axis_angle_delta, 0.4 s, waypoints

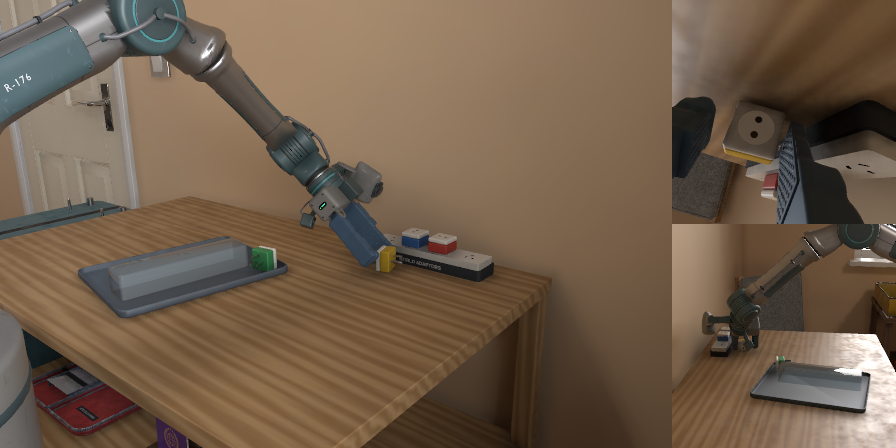R 691 -328 809, 1 -71 -71, 100 1 0, 51. Base. Camera -248 -686 1152, 87 41 -28, 43 -90 -2

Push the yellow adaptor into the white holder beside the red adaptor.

position: -0.2 -0.4 -0.4; rotation: 0.18 -0.81 0.55 0.1; gripper: 1.1
base: 0.0 0.0 0.0
